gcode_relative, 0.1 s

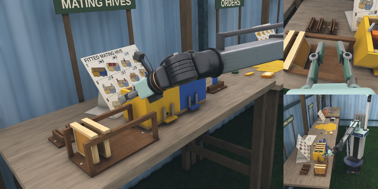R 1112 33 167, 56 -69 -45, -78 -63 0, 29. Camera 1206 748 408, -19 -93 -31, -97 23 -10

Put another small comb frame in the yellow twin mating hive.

G91 G1 X15.7 Y16.2 Z-3.1 A-0.1 B0.0 C1.3 S28.5
